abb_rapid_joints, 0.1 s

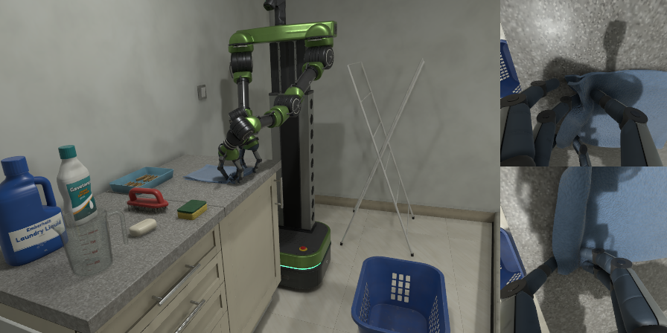R joints -22 21 94 25 -96 118, 567 -2 894, 10 -17 -98, -3 -98 17, 32, tips 0 -45 145, 12 3 146, -12 4 147. L joints -13 52 37 42 -85 104, 704 -9 890, -10 -4 -99, 1 -100 4, 27, tips 0 18 145, 12 -43 146, -12 -8 148. Torso joints 607. Camera 1941 679 1372, -86 -41 -30, -41 91 -7
T_ROB_R: MoveAbsJ [-22.1,21.3,93.9,25.4,-96.5,118.5], vmax, fine, tool0;
T_ROB_R: g_MoveTo 31.7;
T_ROB_R: Set_thumb [0.0,-45.2,144.7];
T_ROB_R: Set_index [11.5,3.2,146.4];
T_ROB_R: Set_middle [-11.5,4.1,146.7];
T_ROB_L: MoveAbsJ [-13.2,52.4,37.3,42.4,-84.9,103.8], vmax, fine, tool0;
T_ROB_L: g_MoveTo 26.5;
T_ROB_L: Set_thumb [0.0,18.2,145.0];
T_ROB_L: Set_index [11.5,-43.2,146.5];
T_ROB_L: Set_middle [-11.5,-7.7,148.2];
Set_torso [607.0];

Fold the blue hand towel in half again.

T_ROB_R: MoveAbsJ [-22.2,21.3,93.4,24.3,-96.7,118.3], vmax, fine, tool0;
T_ROB_R: g_MoveTo 16.0;
T_ROB_R: Set_thumb [0.0,-40.2,144.7];
T_ROB_R: Set_index [11.5,2.2,145.4];
T_ROB_R: Set_middle [-11.5,2.1,145.7];
T_ROB_L: MoveAbsJ [-13.3,52.6,36.7,42.2,-84.6,103.8], vmax, fine, tool0;
T_ROB_L: g_MoveTo 11.6;
T_ROB_L: Set_thumb [0.0,8.2,142.0];
T_ROB_L: Set_index [11.5,-34.2,146.5];
T_ROB_L: Set_middle [-11.5,2.3,143.2];
